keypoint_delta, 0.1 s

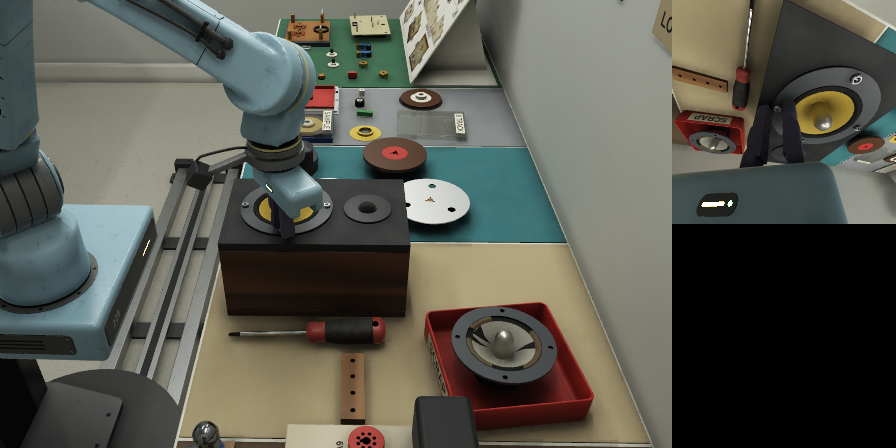R -73 497 678, 0 100 1, -51 0 86, 15. Base. Camera 641, 0 60 80, 100 1 0

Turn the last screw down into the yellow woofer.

R498500499511500508489500487 B500500500
